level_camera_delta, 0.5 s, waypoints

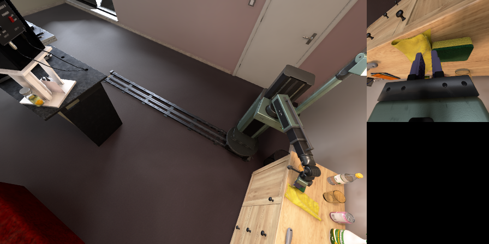R 920 1064 172, 9 95 -28, 73 13 67, 18. Base. Camera 1937, 7 84 53, 100 -8 0

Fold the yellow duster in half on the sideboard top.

R500373500500500500500
